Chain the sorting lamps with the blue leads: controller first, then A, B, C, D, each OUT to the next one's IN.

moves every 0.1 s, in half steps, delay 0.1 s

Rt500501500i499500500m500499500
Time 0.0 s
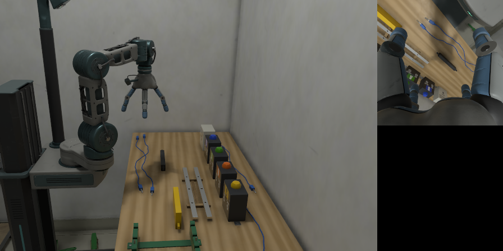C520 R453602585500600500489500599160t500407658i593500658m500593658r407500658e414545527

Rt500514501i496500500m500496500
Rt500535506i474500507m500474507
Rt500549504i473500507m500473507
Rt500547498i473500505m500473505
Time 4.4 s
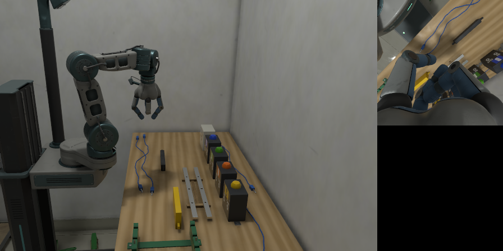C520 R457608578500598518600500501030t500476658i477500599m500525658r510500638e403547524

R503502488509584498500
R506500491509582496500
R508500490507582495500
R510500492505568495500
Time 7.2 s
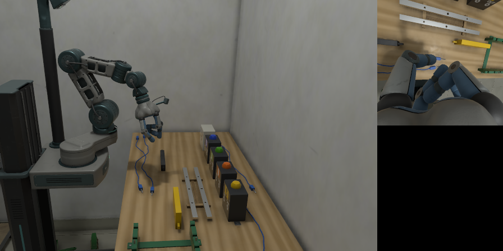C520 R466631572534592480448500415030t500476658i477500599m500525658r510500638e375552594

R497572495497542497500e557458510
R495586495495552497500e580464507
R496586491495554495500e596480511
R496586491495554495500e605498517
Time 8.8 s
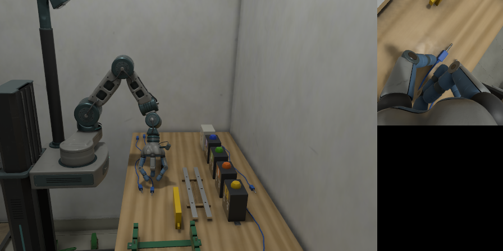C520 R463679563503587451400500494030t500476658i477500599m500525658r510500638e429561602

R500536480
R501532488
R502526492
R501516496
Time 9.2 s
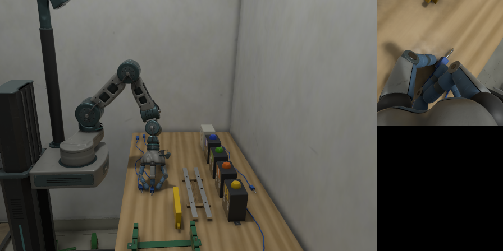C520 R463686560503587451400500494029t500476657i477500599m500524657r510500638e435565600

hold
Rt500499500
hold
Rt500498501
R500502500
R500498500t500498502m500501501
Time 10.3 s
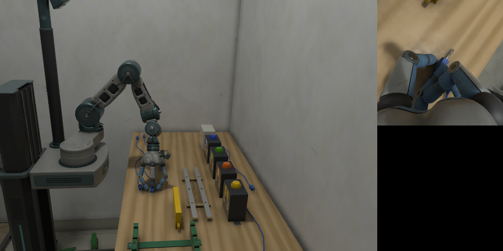C520 R463686560503587451400500493030t500476658i477500599m500525658r510500638e435564600

Rt500508500m500485497
Rm500484496
Rt500502500m500485495
Rt500504499m500482492
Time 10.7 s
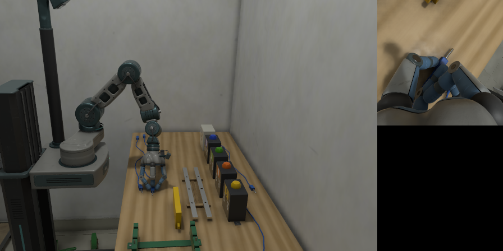C520 R463686560503587451400500494012t500482659i477500599m500513657r510500638e434564600

Rt500506497m500482491
Rt500510495
Rt500514493
Rt500517491
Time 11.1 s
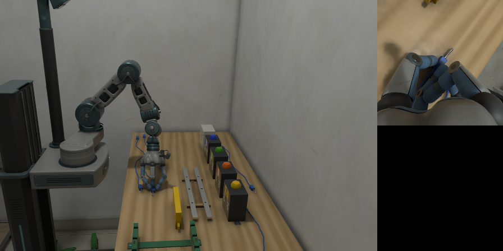C520 R463686560503587451400500493010t500480659i477500599m500510656r510500638e434564600

Rt500520490
hold
hold
hold
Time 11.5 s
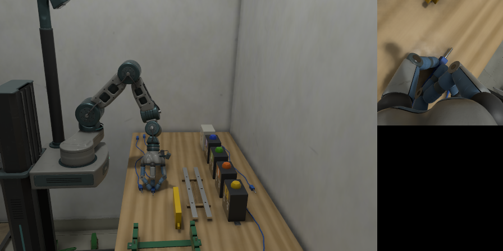C520 R464686560503587451400500493010t500484657i477500599m500513658r510500638e434564600

hold
R499472504
R501442513500498500500
R515420534500488500500
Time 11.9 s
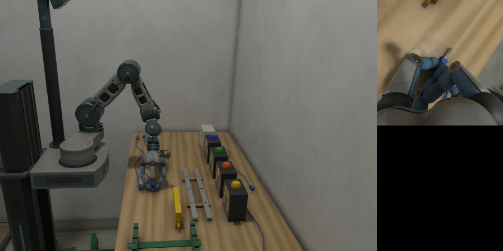C520 R464681561503587452400500493010t500486657i477500599m500515659r510500638e430560600

R529412555500480500500
R541416575500472500500
R549424584500466500500
R554430588500462500500
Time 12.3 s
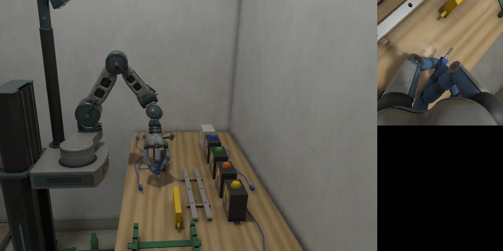C520 R470663574512587453403500476010t500486656i477500599m500515659r510500638e416553605

R556434590500462500500
R554440592500462502500
R552452597500460500500
R544472606500458500500
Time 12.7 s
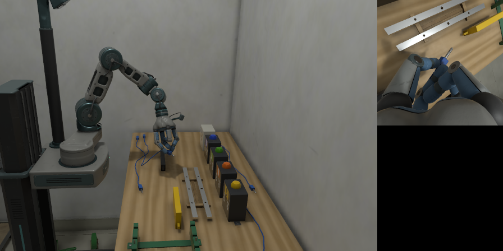C520 R482650594524587458414500450010t500487656i477500599m500516659r510500638e411552610

R532492616500456500500
R527500621500454500500
R525500620500454498500
R525500618502456498500
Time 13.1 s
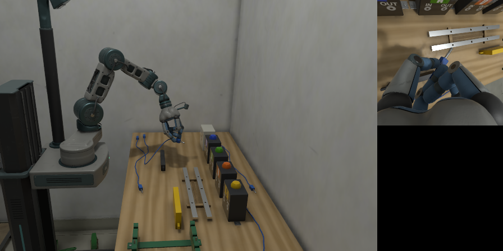C520 R489647620537587468435499424010t500487656i477500599m500516659r510500638e412554617

R525500620502456500500
R525504620500456500500e508522537
R521512617500456498500e510524537
R512534611502458498500e514528538
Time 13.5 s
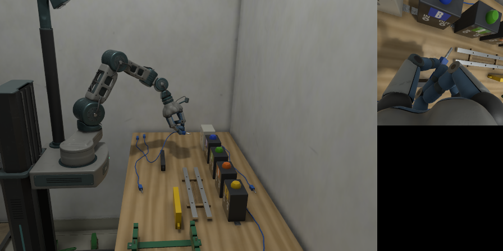C520 R495648650546587483467499405010t500487656i477500599m500516659r510500638e414558625

R508556602502460500500
R503572599502462500500
R502580593502466498500
R510576578502472498500
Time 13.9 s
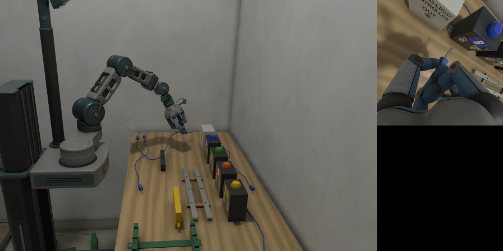C520 R496661669548588495492499400010t500487656i477500599m500516659r510500638e419567635

R520568560502478498500
R532554534502488500500
R536540512502496500500
R525520499
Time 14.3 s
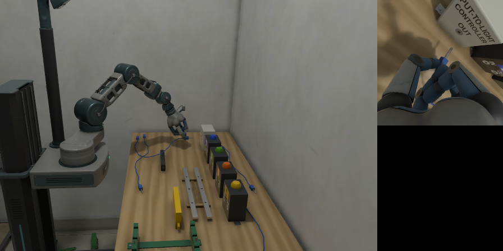C520 R501674681548587502505499400010t500487656i477500599m500516659r510500638e427577641

R509506498
hold
hold
hold
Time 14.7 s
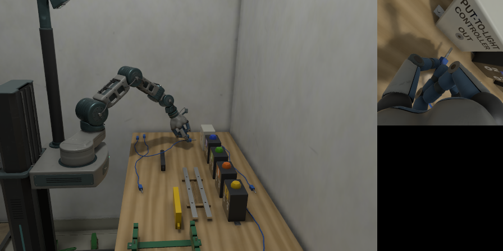C520 R503676681549587502505500400010t500487656i477500599m500516659r510500638e428578640

hold
hold
hold
hold
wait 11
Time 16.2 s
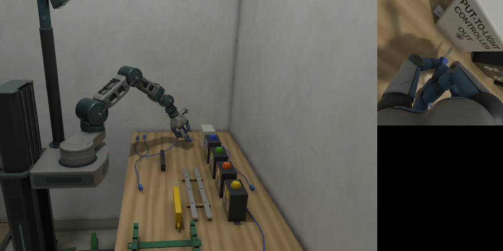C520 R503676681549587503505500400010t500487656i477500599m500516659r510500638e428578640

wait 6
R502498500
R517498508500506502500
R532496513500512502500
R531498509
R520498504
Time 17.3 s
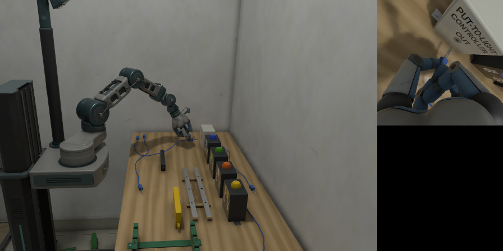C520 R507675683548588500500500400010t500487656i477500599m500516659r510500638e431582642

R516498501
R520500502
R522500501
R518498500
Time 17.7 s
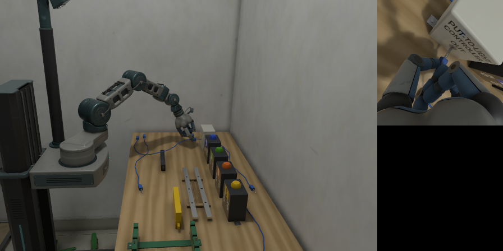C520 R512675683548588500500500400010t500487656i477500599m500516659r510500638e434584642

R514500501
R516500501
R518500502
R520500500
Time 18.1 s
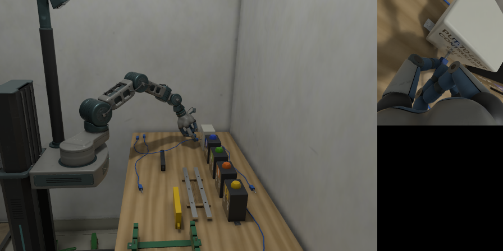C520 R514675684548588500500500400010t500488656i477500599m500516660r510500638e436586642

hold
hold
hold
hold
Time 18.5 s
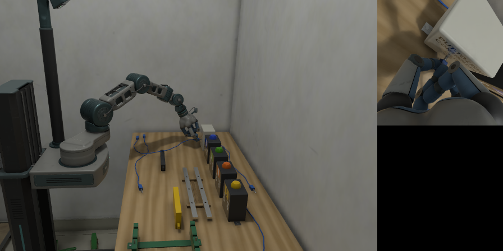C520 R516675684548588500500500400010t500488656i477500599m500517660r510500638e437587642

hold
hold
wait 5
Rt500488500m500507500
Rt500481499m500510500
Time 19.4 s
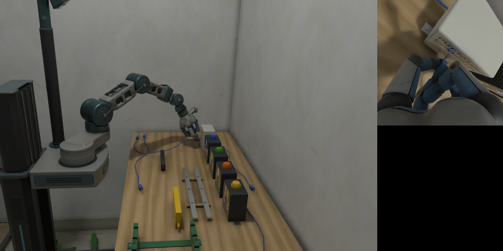C520 R516675684548588500500500400012t500487655i477500599m500517660r510500638e437587642

Rt500483497m500512500
Rt500492500m500507500
Rt500502503m500500499
Rt500505503
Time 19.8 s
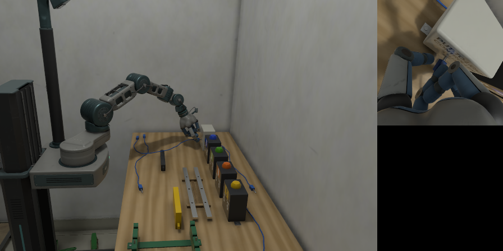C520 R516675684548588500500500400037t500471655i477500599m500527659r510500638e437587642

Rt500505502m500497498
hold
hold
hold
R488500497500494500500
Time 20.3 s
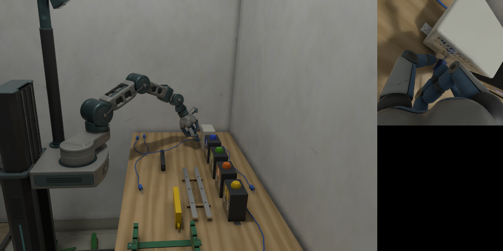C520 R516675684548588500500500400029t500476657i477500599m500524657r510500638e437587642

R476502497500488500500
R470504496500486500500
R472504496500486500500
R484502499
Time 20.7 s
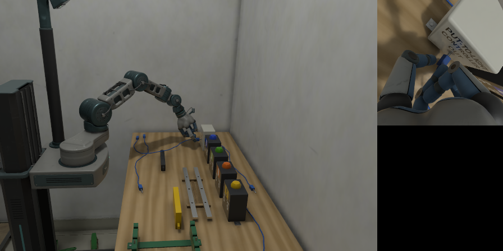C520 R511676683548588504509500400029t500476657i477500599m500524657r510500638e434581640

hold
hold
R500500498
hold
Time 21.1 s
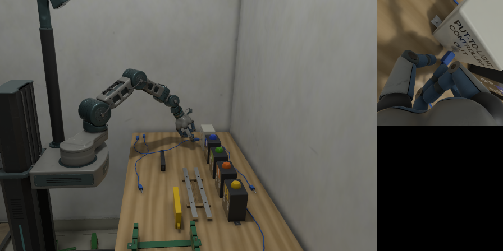C520 R510676683548588505510500401029t500476657i477500599m500524657r510500638e433581640

Rt500510500m500489500
Rt500512500
Rt500510500m500490500
hold
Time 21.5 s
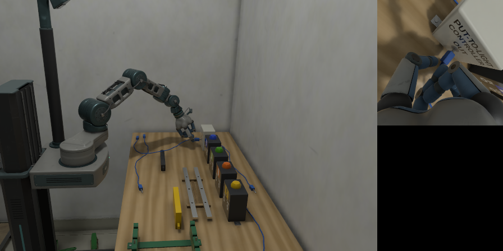C520 R510676683548588505510500401008t500487657i477500599m500514658r510500638e433581640

hold
hold
Rm500499500
hold
hold
R500500500
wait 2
R510500500
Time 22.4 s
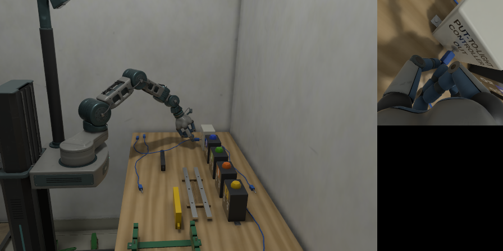C520 R510676683548588505510500401005t500488657i477500599m500512658r510500638e433581640

R522500501
R526500502
R528496504
R533496501502500498500
